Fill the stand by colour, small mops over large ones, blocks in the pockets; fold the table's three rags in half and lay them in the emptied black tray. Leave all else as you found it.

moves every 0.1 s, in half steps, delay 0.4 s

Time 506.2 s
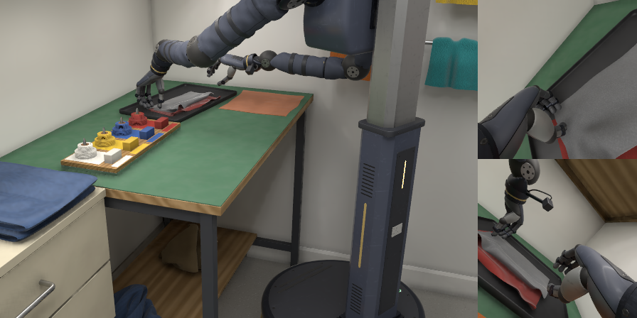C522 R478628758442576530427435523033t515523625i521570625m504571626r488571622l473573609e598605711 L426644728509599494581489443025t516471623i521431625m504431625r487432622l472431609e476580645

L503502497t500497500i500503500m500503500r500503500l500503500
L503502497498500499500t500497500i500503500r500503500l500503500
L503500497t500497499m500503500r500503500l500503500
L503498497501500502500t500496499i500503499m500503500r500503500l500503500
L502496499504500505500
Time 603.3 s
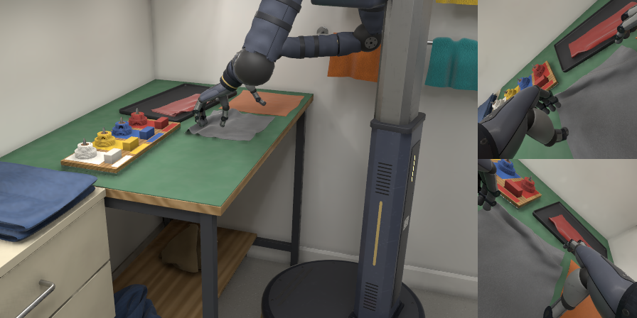C522 R502639711499600500405499531096t516465607i521628608m504629609r487629605l470624584e605581710 L482638662499600500595500469043t515482624i521425626m504425625r487424622l473422609e511574574

L500500500
hold
Rt500502503i500497503m500499501
Rt502508508i500491509m500494506r500497503l500499502
Rt500515512i500483513m500488510r500493507l501494507
Rt500518512i500484511m500485511r500483513l501490511
Rt499515508i500487507m500484510r500482512l502484514
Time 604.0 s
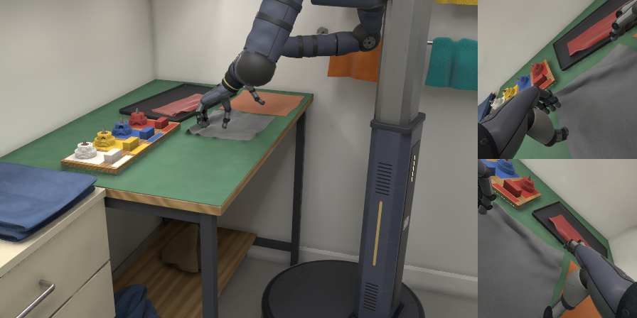C522 R501639711500600500405500531096t516465607i521628608m504629609r487629605l470624584e604581711 L483639661500600500595500469043t515482624i521425626m504425625r487424622l473422609e512575574

Rt501509504i500492504
Rt500504501m500493503r500493504
Rt500501501i500498501m500497501l500496502
Rt499500500l500498501
hold
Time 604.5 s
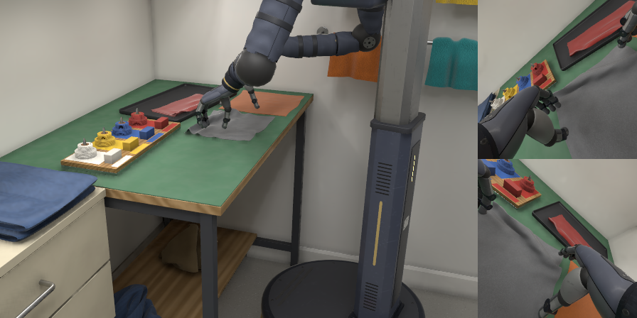C522 R501639711500600500405500531096t516485622i521609623m504611623r487611619l471610598e604581711 L483639661500600500595500469043t515482624i521425626m504425625r487424622l473422609e512575574

Rt499503501i500498501m500497500r500497500l500498501
R502502499 L500502500
R502504501t500505501i500496501m500495500r500496500l500497502
R502504501500502500500t500504502m500499501r500497500 L500502500
Rt500509502i500495501m500497501r500495500l500496502 L500504500
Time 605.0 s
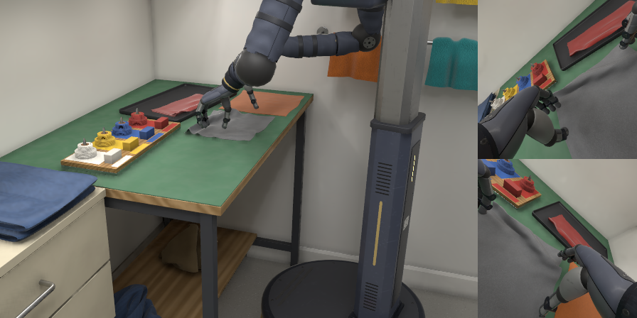C522 R501639711500600500405500531096t515487623i521606624m504606625r487607622l472604602e604581711 L483639661500600500595500469043t515482624i521425626m504425625r487424622l473422609e512575574

R502504499t500502500i500499500m500499500l500498501 L500504500
R502506499t500505501i500498501m500497500r500495500l501496502 L500504500
R502506499500502500500t500499499i500498500m500498500r500498500 L500504500500502500500
R500506500t500502500i500496500m500495500r500496500l501495502 L500506500i500499500m500499500r500499500
R500506500t500501499i500498499r500496500l500498501 L500506500
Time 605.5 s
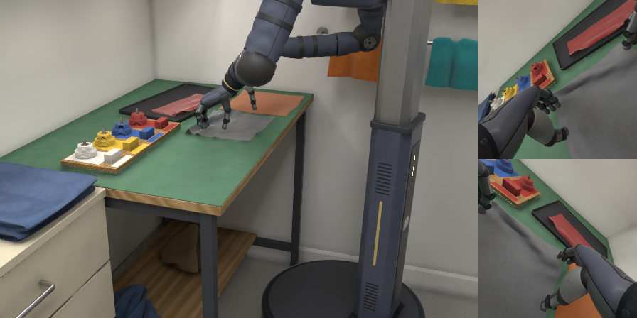C522 R501639711500600500405500532089t515496625i521600626m504601626r488600622l472599605e604581710 L483640661500600500595500469043t515482624i521425626m504425625r487424622l473422609e512575574

R500504500t500503500i500493500m500495500r500496500l500499501
R500506500t500503500i500497500m500495500r500496500l500497501 L502504499
R502506499t500504500i500496500m500495500r500496500l500497501 L500506500
R500504500i500498500m500495500r500496500l500495502 L500506500
R500504500t500509500i500492500m500495500r500495500l500494501 L500504500
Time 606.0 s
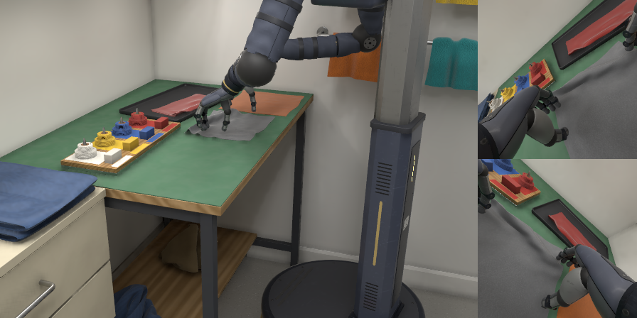C522 R502641711500600500406500533080t515499625i521594626m504595625r488594622l472595607e604581710 L483642662500600500595500468043t515482624i521424626m504424626r487424622l473422609e513575574

R500504500t500503500i500497500m500495500r500495500
R500504500t500508500i500492500m500495500r500495500l500495500 L500502500500502500500
R500504500t500503500i500497500m500495500r500495500l500497500 L500504500
R500504500t500508500i500496500m500495500r500495500l500495500 L500504500
Rt500503500i500496500m500495500r500495500
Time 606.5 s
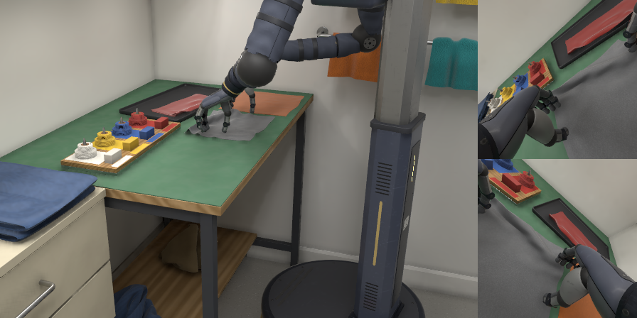C522 R502642711500600500406500533066t515507625i521587626m504588625r488587622l473587609e604581709 L483643661500600500595500468044t515482624i521424626m504424626r487423622l473422609e513575575

R500502500t500503500m500495500r500495500l500496500 L500502500
Rt500503500i500495500m500496500 L500502500
R500504500t500503499i500498499m500499499r500496500l500496500 L500504500
R502508499t500508499i500495499m500498499r500495500l500496500 L500508500
R502510499t500501500i500498500m500499500r500497500 L500510500
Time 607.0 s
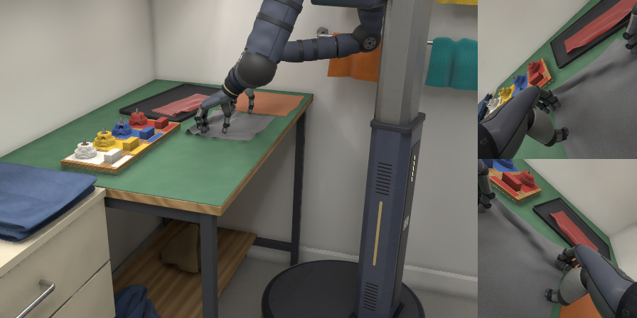C522 R502643711500600500406500533051t515514625i521580626m504580625r488579622l473581609e604581709 L483644662500600500594500467044t515482624i521424626m504424626r487423622l473422609e513575575

R500510500t500505500i500496500m500497500r500496500l500497500 L500508500
R500508500t500498500i500501500m500500501r500503500l500503500 L502506501
R500506500l500504500 L500506500
R500504500i500503500 L500504500
R500504500r500502500 Lm501500500
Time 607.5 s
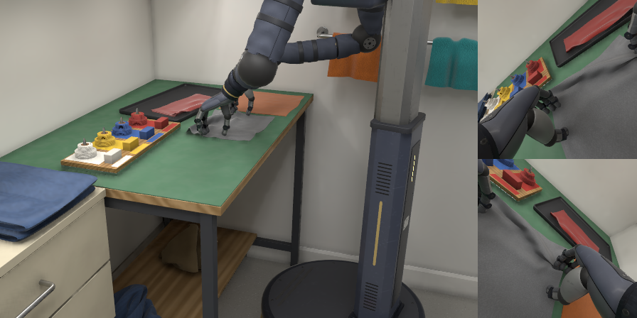C522 R502645711500600500406500533041t515519624i521574625m504576625r488573622l473575609e604581709 L483646662500600500594500467044t515482624i521424626m504424626r487423622l473422609e513575575

Ri501502500
L500504500
Rt500501500i500498500m500499500r500498500l500498500 Li500501500r500503500l500502500
Rt500505500r500494500l500494500 Lt501494500i500503500m500501500r500506500l500506500
Rt500511499i500495500m500497500 Lt501488498i500506499m500503499
Rt501515497i500493499m500496499 Lt501485497i500508498m500504499
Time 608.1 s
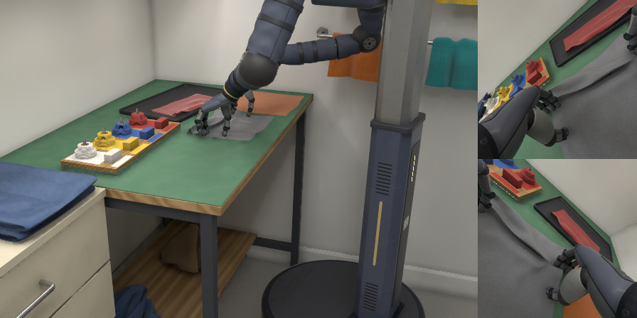C522 R502646711500600500406500533043t515518624i521577625m504576625r488577622l472579609e604582709 L483646662499600500594501467043t515482624i521424625m504424625r487423622l473422609e514576575

Rt501513497i500493499m500495499r500497500l500497500 Lt501488498i500508499m500504500r500503500l500503500
Rt501508498i500494499m500495499r500496500l500497500 Lt500493499i500506499m500504500
Rt500504500m500495500r500496500l500496500 Lt500496500i500505500m500504500r500504500l500503500
Rt500503500i500496500r500497500l500497500 Lt500497500i500504500m500505500r500504500l500504500
Rt499492503i500502501m500502501 Li500503500r500504500l500504500
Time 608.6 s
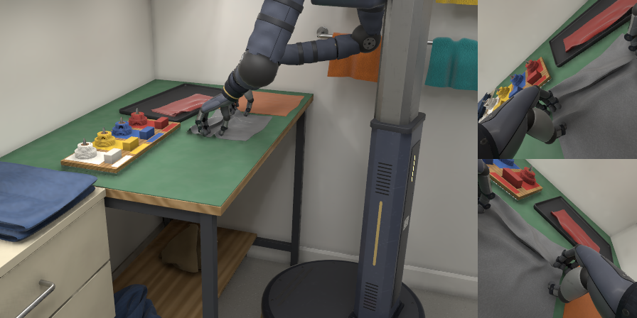C522 R502646711500600500406500533027t516530622i521571625m504573625r488571622l472573609e604582709 L483646662499600500594500467026t516470622i521430624m504427624r487429622l472428609e514576575

Rt499497502i500500501m500500501r500498500l500498500 Lt500498500i500503500m500504500r500504500l500504500
Rt499493502m500498501r499500500l501500500 Lt500498500i500503500m500504500l500503500
Rt500501500m500500501r500498500l500498500 Lt500496499i500504500m500504500r500502500l500503500
Rt500507498i500496499m500498499r500497500l500497500 Lt500498500i500503500r500502500l500503500
Rt501510497i500495499m500497499 Lt499501501i500501500r500503500
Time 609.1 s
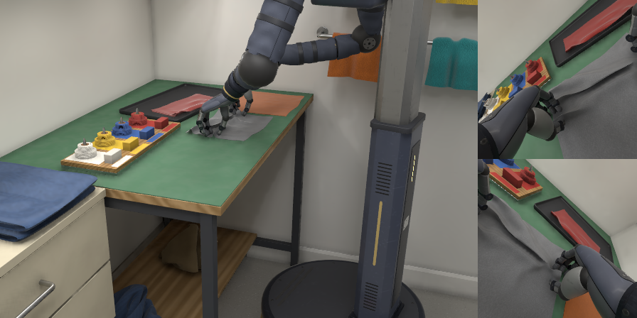C522 R502646711500600500406500533021t516532623i521567625m504569624r488566622l472568609e603582709 L483646662499600500594500467015t516464622i521436624m504432624r487435622l472433609e514576575

Rt501509498i500495499 Lt499503501m500502500l500502500
Rt500506499i500496499 Lt499503501r500503500l500502500
Rt500504499i500496499m500498500r500499500l500499500
Rt500503499m500497500r500498500l500498500 Lt500503501r500500499l501500500
R500500500i500498500 Lt500504501i500499501m500500501r500496500l500497500
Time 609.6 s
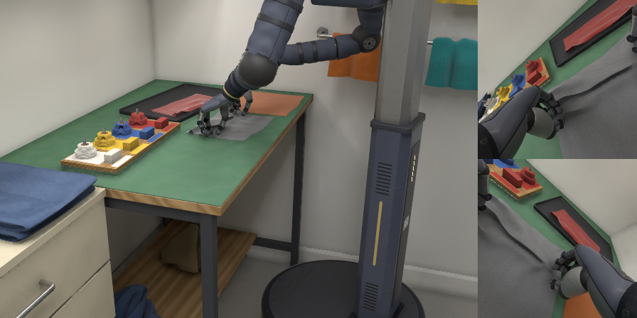C522 R502646711500600500406500533011t516538622i521564624m504566624r488563622l472565609e604582709 L483646662500600500594500467010t516462622i521439625m504436624r487439622l472438609e514576575

R500498500r500498500l500498500 L502500499t500505501i500498501r500495500l500495500
R500496500t499498501 L502498499t499505501r500496500
Rt499496502i500501501 L500498500i500498500
R500496500t499495503i500502501m500501501r500499500l500499500 L500498500i500499500
Rt499488503i500504501r500504500l500504500
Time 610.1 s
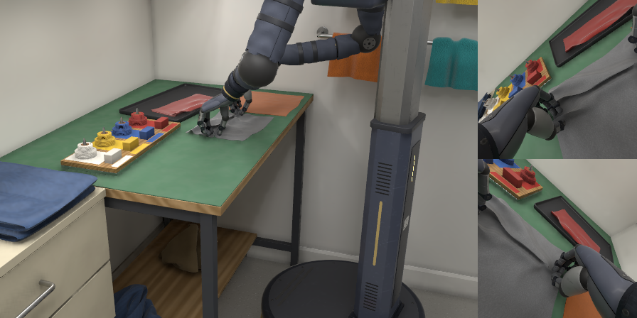C522 R502646711500600500406500533003t516543620i521559624m504563624r488561622l472563609e604582709 L483646662500600500594500467014t515466624i521438625m504437625r487439622l472437609e514576575

hold
Rt500493501
hold
hold
R498502501 L500498500t500499500r500501500l500501500
